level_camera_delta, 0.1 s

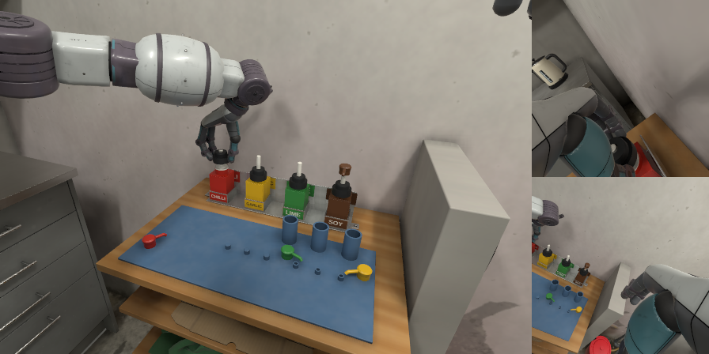R 174 -37 208, 0 100 0, 46 0 89, 119, tips 21 -14 152, 30 130 154, 6 130 155. L -127 323 799, 1 100 2, 90 0 -44, 41, tips 22 -25 153, 30 -87 155, 6 -87 154. Camera 472, 1 44 90, 100 -2 0

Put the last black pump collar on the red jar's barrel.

R500500500500500500500t500500500i500500500 L500503499499500500486t503474494i499518496m501507497
